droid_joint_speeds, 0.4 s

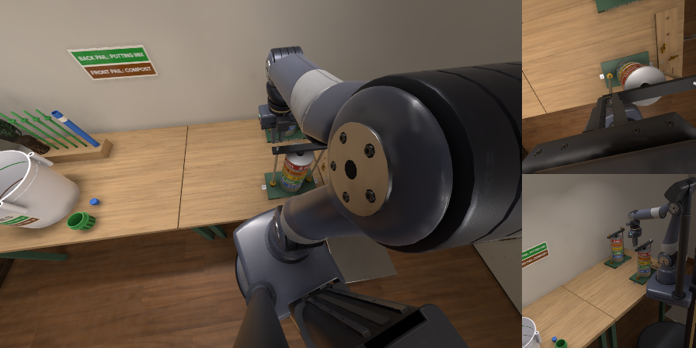R joints 13 -2 108 0 74 -1, 326 -63 1123, 0 -1 -100, -21 -98 1, 14. Torso joints 547. Base. Head -23 61. Camera 1 128 1555, 45 -19 -87, -38 -92 0

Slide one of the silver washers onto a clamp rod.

[-0.01, -0.03, 0.03, 0.00, 0.00, 0.01, 0.92, 0.000, 0.000, 0.000, 0.000, 0.00, 0.00]
